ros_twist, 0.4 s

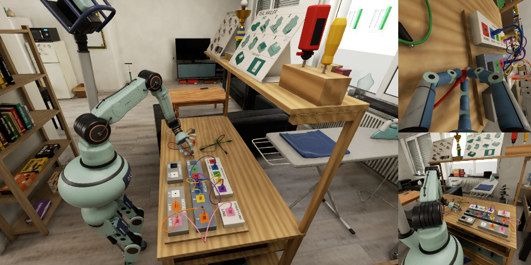R 459 160 860, 42 -70 -57, -59 -69 41, 13, tips 0 -15 145, 12 7 145, -13 7 145. Base. Camera 350 -820 1580, 14 85 -50, 99 -16 0

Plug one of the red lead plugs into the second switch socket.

twist: {linear: {x: 0.000, y: 0.000, z: 0.006}, angular: {x: 0.00, y: 0.00, z: 0.00}}
gripper: {position: 0.007}
thumb: {thumb_x: 0.000, thumb_y: 0.004, thumb_z: -0.001}
index: {index_x: -0.007, index_y: -0.002, index_z: -0.003}
middle: {middle_x: 0.006, middle_y: -0.003, middle_z: -0.002}
cmd_vel: {linear: {x: 0.000, y: 0.000}, angular: {z: 0.000}}
